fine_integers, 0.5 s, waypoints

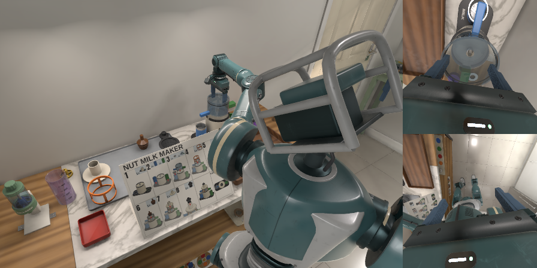R 333 -115 1419, 0 0 -100, 0 -100 0, 110. L 479 601 1096, 1 -1 -100, 30 95 0, 89. Base. Camera -415 -67 1734, 59 52 -62, 66 -75 0
33277,-11531,141893,-31415,-5,4,11000,47881,60111,109649,4700,30925,-54,8914,0,0,0

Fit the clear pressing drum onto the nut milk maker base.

33260,-11553,141896,-31412,-5,2,11000,47791,60080,108433,4701,30923,-49,9281,6,-7,0
